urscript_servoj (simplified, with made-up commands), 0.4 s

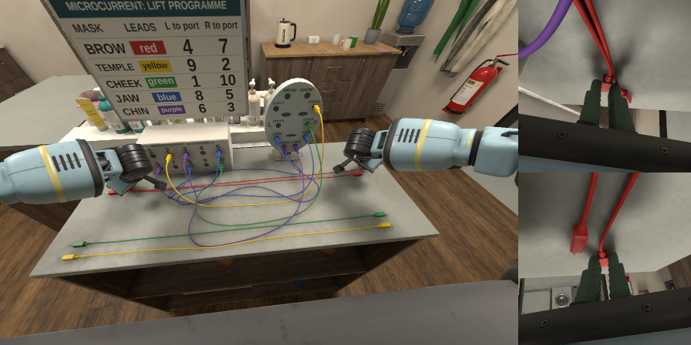R joints 115 46 -120 86 -126 74 -67, 602 -442 19, 33 -55 -77, 86 50 1, 11. L joints 110 44 -112 92 51 -85 118, 581 393 20, 30 57 -76, -88 48 1, 11. Torso joints 456. Base. Camera 163 -8 486, 68 -7 -73, -10 -100 0
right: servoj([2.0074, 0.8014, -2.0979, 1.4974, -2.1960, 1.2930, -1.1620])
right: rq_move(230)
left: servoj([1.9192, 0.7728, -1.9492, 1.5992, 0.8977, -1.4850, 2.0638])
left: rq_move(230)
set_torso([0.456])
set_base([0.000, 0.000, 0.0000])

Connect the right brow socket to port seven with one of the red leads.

right: servoj([2.0463, 0.8161, -2.0887, 1.5407, -2.1822, 1.3293, -1.1767])
right: rq_move(255)
left: servoj([1.9420, 0.7899, -1.9509, 1.6327, 0.9032, -1.4907, 2.0582])
left: rq_move(255)
set_base([0.000, 0.000, -0.0001])
